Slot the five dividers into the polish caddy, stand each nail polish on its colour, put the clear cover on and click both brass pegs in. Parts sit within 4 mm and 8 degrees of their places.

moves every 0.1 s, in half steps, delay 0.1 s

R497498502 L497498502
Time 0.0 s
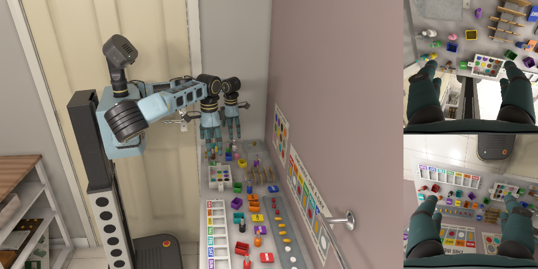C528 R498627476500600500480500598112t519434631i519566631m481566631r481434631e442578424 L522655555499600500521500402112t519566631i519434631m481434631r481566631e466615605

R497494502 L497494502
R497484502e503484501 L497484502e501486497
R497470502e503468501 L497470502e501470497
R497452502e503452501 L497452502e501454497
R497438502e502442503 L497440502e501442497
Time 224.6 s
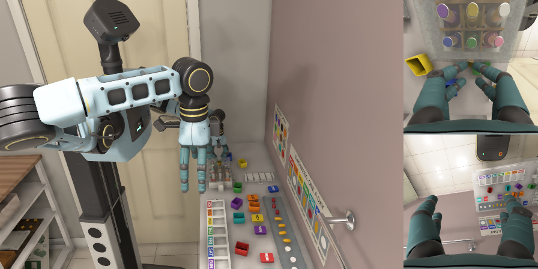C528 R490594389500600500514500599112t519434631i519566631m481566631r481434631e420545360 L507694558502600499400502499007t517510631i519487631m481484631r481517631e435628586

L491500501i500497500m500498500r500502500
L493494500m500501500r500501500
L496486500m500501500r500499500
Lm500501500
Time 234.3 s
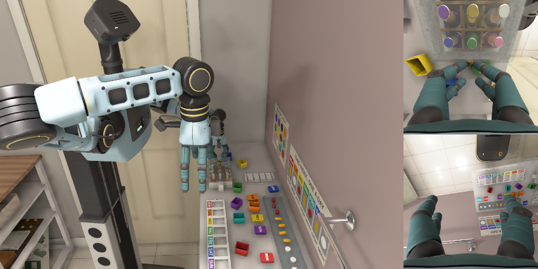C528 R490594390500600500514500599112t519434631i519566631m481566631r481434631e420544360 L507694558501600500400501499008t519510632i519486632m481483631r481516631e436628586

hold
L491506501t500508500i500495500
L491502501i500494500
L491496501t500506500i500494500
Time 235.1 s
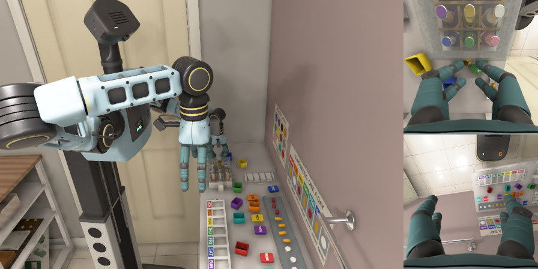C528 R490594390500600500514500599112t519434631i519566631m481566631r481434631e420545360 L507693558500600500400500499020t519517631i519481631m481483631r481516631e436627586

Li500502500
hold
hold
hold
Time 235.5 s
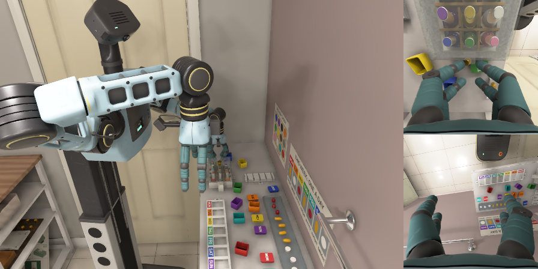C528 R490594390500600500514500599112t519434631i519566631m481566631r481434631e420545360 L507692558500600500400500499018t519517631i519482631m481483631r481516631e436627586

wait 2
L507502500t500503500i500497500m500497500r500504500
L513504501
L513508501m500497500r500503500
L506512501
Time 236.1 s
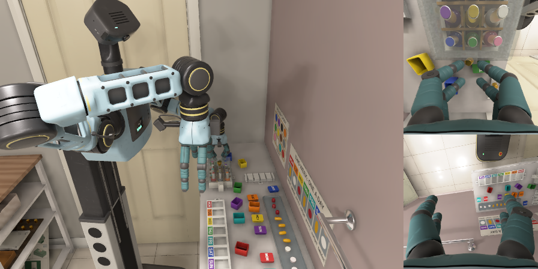C528 R490594390500600500514500599112t519434631i519566631m481566631r481434631e420545360 L508693558500600500400500499023t519519631i519480631m481481631r481519631e437628586

L500516500
L497516499
L496512498
hold
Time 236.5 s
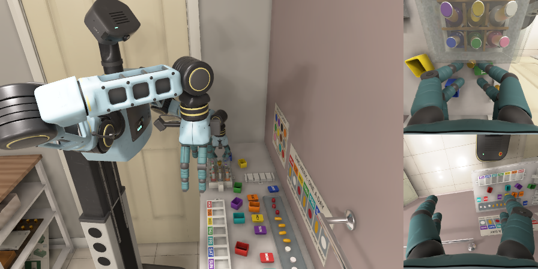C528 R490594390500600500514500599112t519434631i519566631m481566631r481434631e420545360 L509695558500600500400500499024t519520631i519480631m481480631r481520631e438629585

hold
L498500501
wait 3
Lt500494500i500504500m500505500r500494500
hold
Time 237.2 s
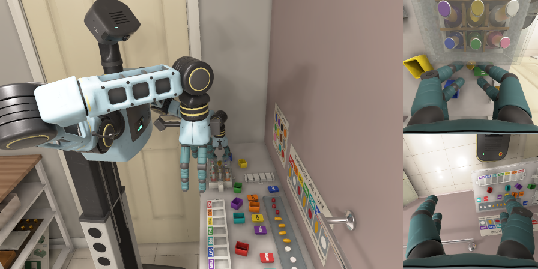C528 R490594390500600500514500599112t519434631i519566631m481566631r481434631e420545360 L508696558500600500400500499024t519520631i519480631m481480631r481520631e438629585

Lt500494500i500504500m500505500r500494500
L498498501i500504500m500505500r500494500
Lt500500499i500504501m500505500r500494500
Li500504501m500505500r500494500
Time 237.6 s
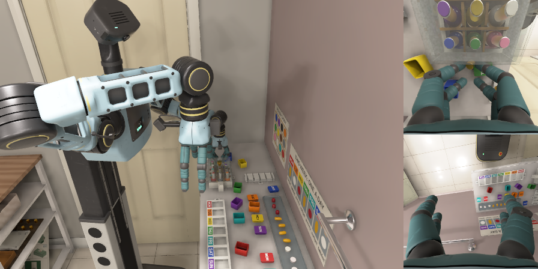C528 R490594390500600500514500599112t519434631i519566631m481566631r481434631e420545360 L508696558500600500400500499014t519515632i519484631m481486631r481513631e438629585

Li500499500m500505500r500494500
Lm500505500r500494500
Li500499499m500505500
Li500503499m500501499r500498499
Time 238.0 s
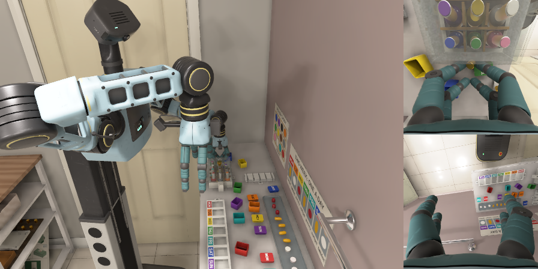C528 R490594390500600500514500599112t519434631i519566631m481566631r481434631e420545360 L508696558500600500400500499015t519515631i519484631m481492631r481506632e438629585

Lt500496499i500508498m500506497r500494497
Lt500493498i500513496m500511495r500489494
Lt500492497i500514495m500513494r500487493
Lt500492497
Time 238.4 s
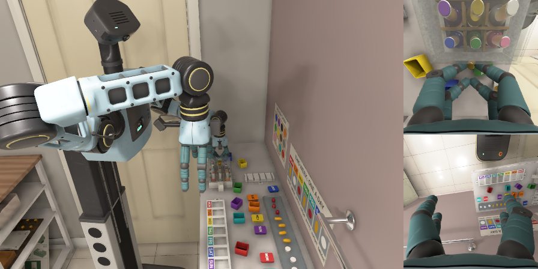C528 R490594390500600500514500599112t519434631i519566631m481566631r481434631e420545360 L508696558500600500400500499010t519514631i519488630m481493631r481505631e438629585

hold
hold
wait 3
L496500500
L494500499
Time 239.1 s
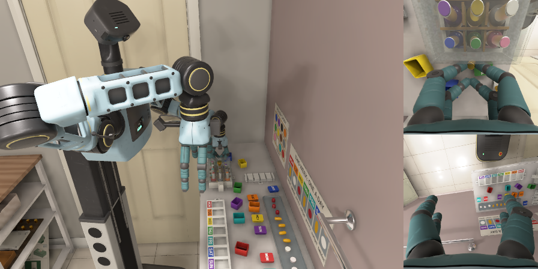C528 R490594390500600500514500599112t519434631i519566631m481566631r481434631e420545360 L508696558500600500400500499010t519514630i519488630m481493631r481504631e438629585

L493500500
L490500499
L488500500
hold
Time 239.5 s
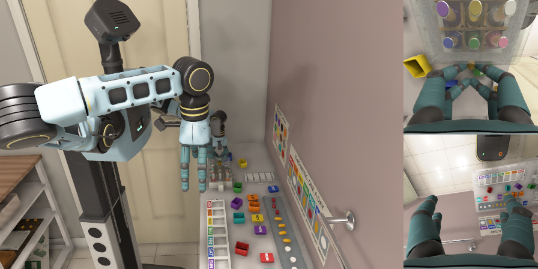C528 R490594390500600500514500599112t519434631i519566631m481566631r481434631e420545360 L508696558500600500400500499009t519514630i519488630m481493631r481504631e437628585

hold
L493500500
hold
hold
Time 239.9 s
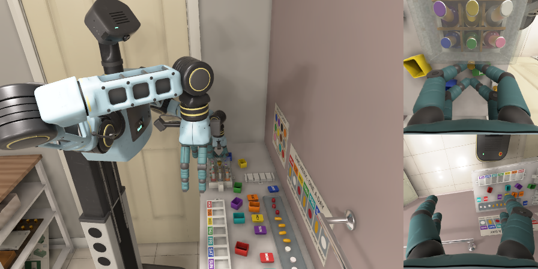C528 R490594390500600500514500599112t519434631i519566631m481566631r481434631e420545360 L507696558501600500400501499009t519513630i519489630m481493631r481504631e436628585

hold
Lt500495498i500508497m500509496r500491496
Lt500498499i500503499m500503499r500497499
Lt500501500i500499500m500499500r500501500
Lt500503500i500497500m500497500r500503500
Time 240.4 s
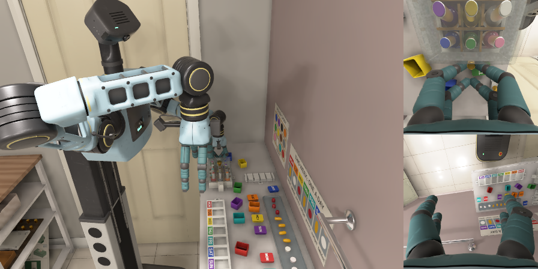C528 R490594390500600500514500599112t519434631i519566631m481566631r481434631e420545360 L507696558501600500400501499010t519514630i519488630m481493631r481505631e436628585

L497500499t500504500i500497500m500496500r500504500
hold
Lt500499500i500498500
Lt500499500i500499500m500494500r500507500
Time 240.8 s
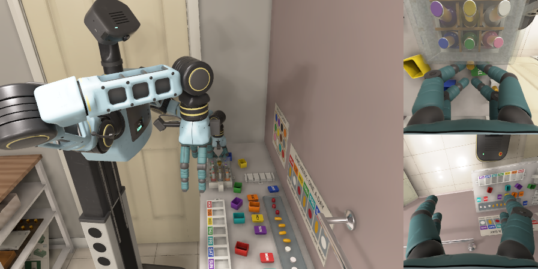C528 R490594390500600500514500599112t519434631i519566631m481566631r481434631e420545360 L507696558500600500400500499017t519517630i519484631m481489631r481509631e436628585

L498498501r500508500
L498492501t500501501
L498486501
L497482499
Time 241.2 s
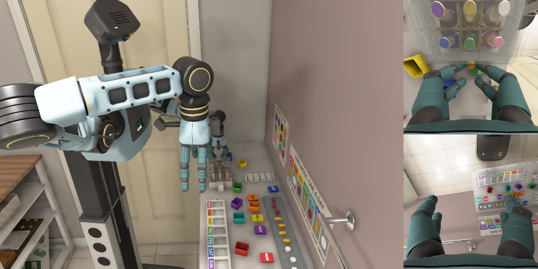C528 R490594390500600500514500599112t519434631i519566631m481566631r481434631e420545360 L507695558500600500400500499017t519517631i519484631m481484631r481516631e436628585

L497480499
hold
hold
Li500499500
